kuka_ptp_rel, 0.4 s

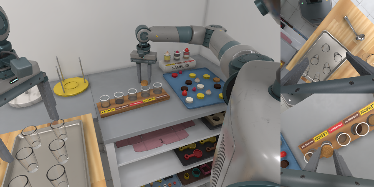R joints 77 77 -73 106 -92 95 -66, 508 -519 118, 0 0 -100, 100 9 0, 41. L joints 108 30 -82 103 -71 103 -104, 551 112 315, 0 0 -100, 0 100 0, 128. Torso joints 694. Base. Camera 182 308 637, 33 -76 -56, -93 -37 -4

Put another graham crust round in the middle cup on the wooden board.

R: PTP_REL {A1 -0.27, A2 -6.13, A3 -0.21, A4 -3.34, A5 -1.69, A6 0.07, A7 2.51}
R: GRIP(39.3)
L: PTP_REL {A1 0.07, A2 -0.06, A3 0.02, A4 0.12, A5 0.05, A6 0.00, A7 0.18}
